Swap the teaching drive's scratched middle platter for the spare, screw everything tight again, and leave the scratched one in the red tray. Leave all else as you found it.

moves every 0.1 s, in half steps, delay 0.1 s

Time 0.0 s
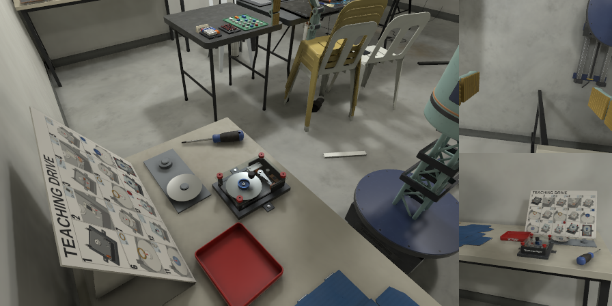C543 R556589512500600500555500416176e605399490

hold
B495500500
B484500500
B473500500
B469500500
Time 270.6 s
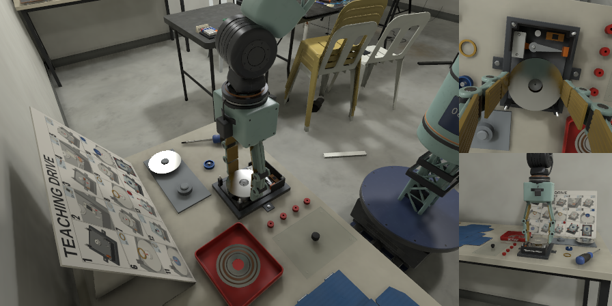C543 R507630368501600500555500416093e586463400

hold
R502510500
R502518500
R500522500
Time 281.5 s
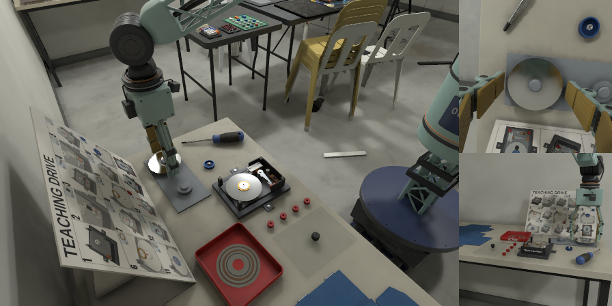C543 R450635395500600500555500417108e560512418

R500500500
R500500500500500500460
R500502500500500500460
R500500500500500500460
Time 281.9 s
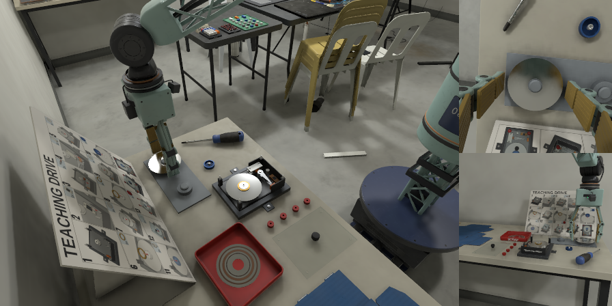C543 R450635395500600500555500417102e560512418

R500500500500500500460
R500500500500500500460
R500500500500500500490
R500500500500500500490
R500500500500500500490
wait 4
R500494500
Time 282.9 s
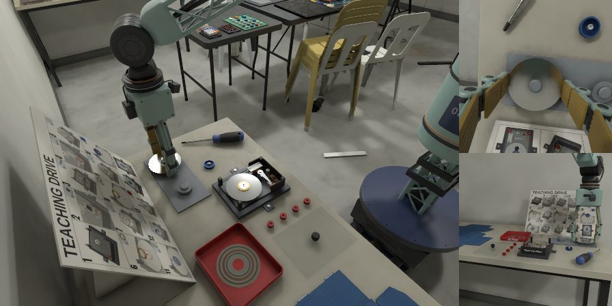C543 R450635395500600500555500417093e560512418

R500486500
R500468500
R504454498
R525436488
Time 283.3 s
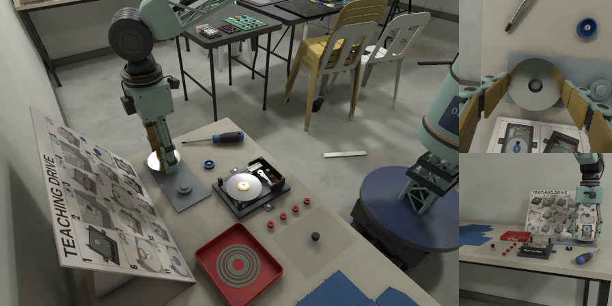C543 R451628394500600500555500417093e561508418

R550432478
R577450465
R597476457
R606496450
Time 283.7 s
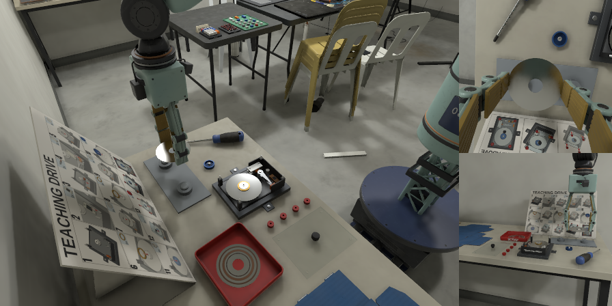C543 R465620388498600500555501416093e570484414

R608496450
R608498450
R606498452
R606500450
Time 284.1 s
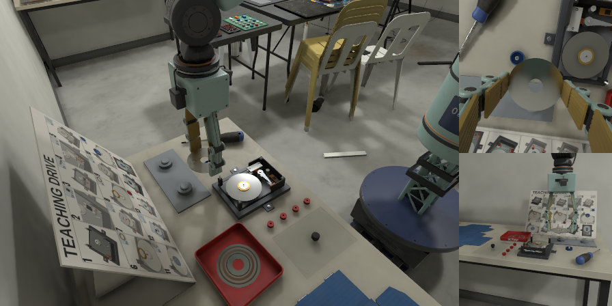C543 R491619376498600500555501417093e582466407

R602504451
R585522460
R560540472
R531552486
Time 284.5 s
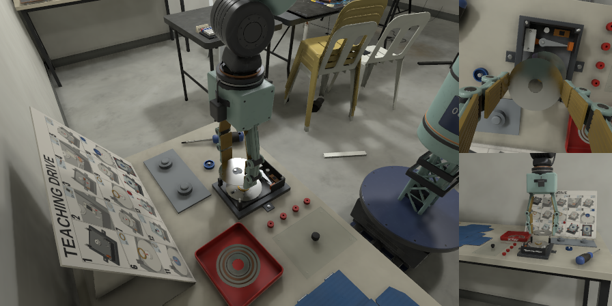C543 R506623369498600500555501417093e589459401

R510546495
R500528500
R498512500
hold
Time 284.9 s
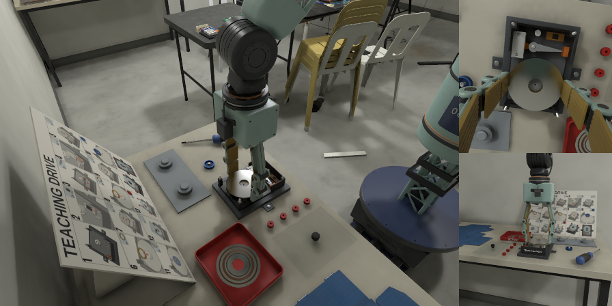C543 R507630368500600500555500417093e586463400

hold
R500504500
R500510500
R498514500
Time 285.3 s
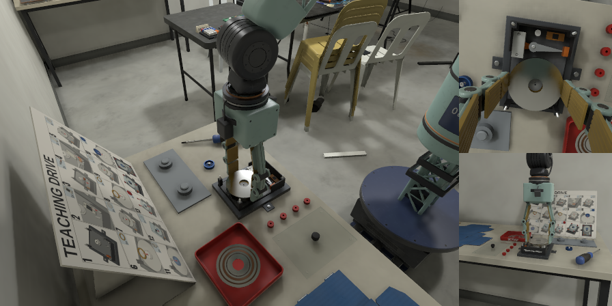C543 R507631368500600500555500417093e586464400

R498512500
R500506500
hold
hold
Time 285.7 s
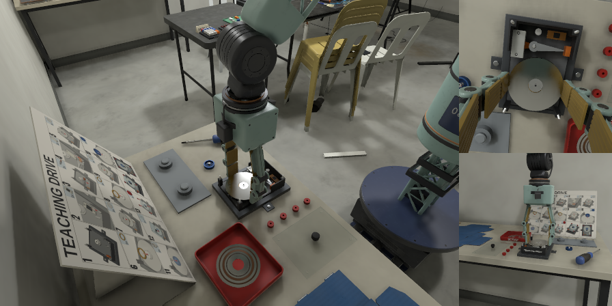C543 R507632368500600500555500417093e586465400

R500502500500500500515
hold
hold
hold
hold
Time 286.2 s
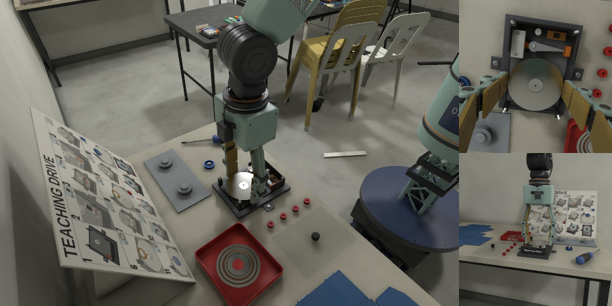C543 R507632368500600500555500417109e585465400

hold
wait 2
R500476500
R498452504
R485434517
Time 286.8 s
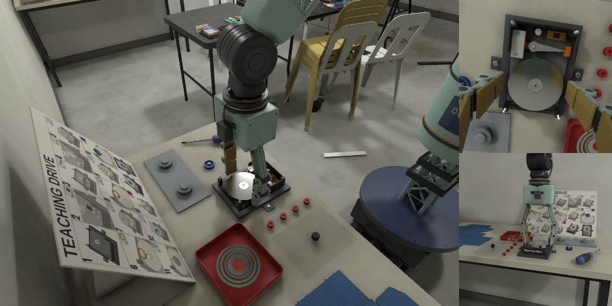C543 R507627369500600500555500417109e587462400

R465442536500500500460
R446466558500500498460
R433488571500500498460
R424504579
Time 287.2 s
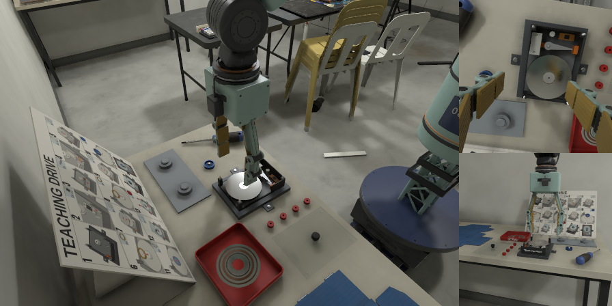C543 R499619377500600500555500417109e585461408

R426510577
R437528564
R454550547
R474556526502500504460
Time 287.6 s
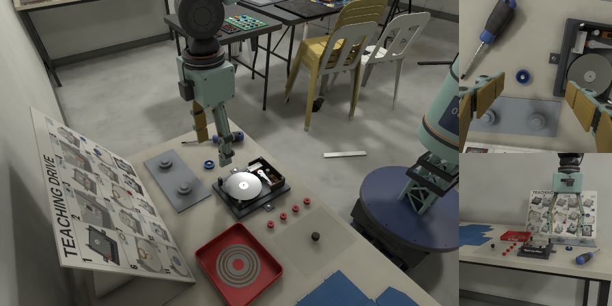C543 R485623392502600499555498417097e576471417

R489546511502500504460
R498524502502500504470
hold
hold
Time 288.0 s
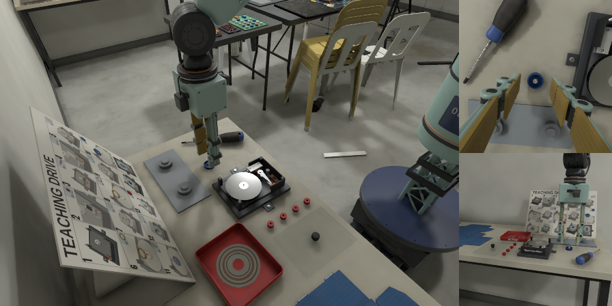C543 R483631394501600499555499417046e574475417

hold
hold
hold
hold
R500518498
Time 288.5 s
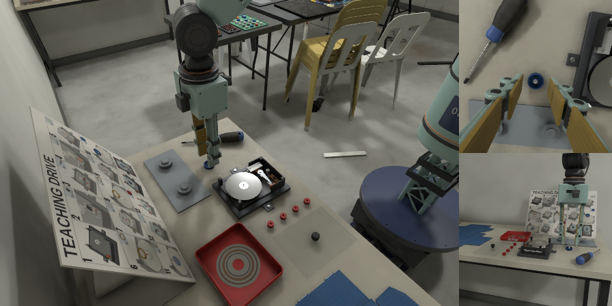C543 R483631394500600500555500417046e574475417

R500532498
R500536500
R500522500
R500510500
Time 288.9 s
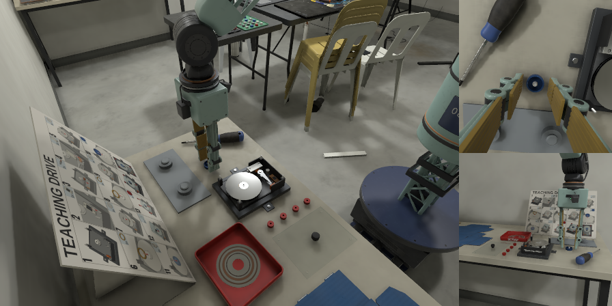C543 R483636394500600500555500417046e572479416

hold
hold
R500500500500500500476
hold
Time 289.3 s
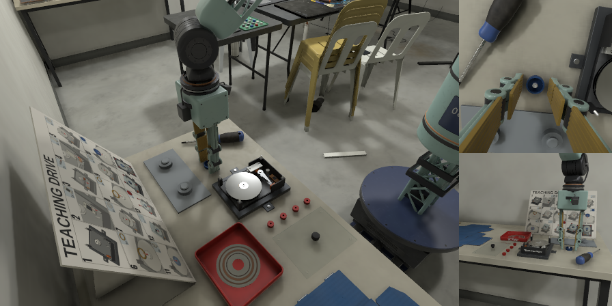C543 R483637394500600500555500417046e572479416

hold
hold
hold
hold
